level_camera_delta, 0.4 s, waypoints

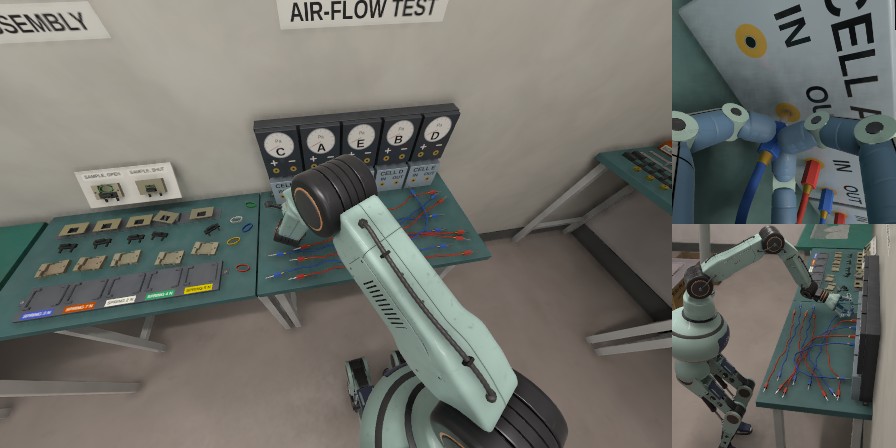R -148 644 595, -4 40 92, 75 -59 29, 7, tips 0 -15 132, 4 2 127, -13 7 133. Base. Head -10 54. Camera 693, 0 81 59, 100 0 0

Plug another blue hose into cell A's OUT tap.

R500500505500500500493t500508495i498499500m512490490 B500500500 E499499
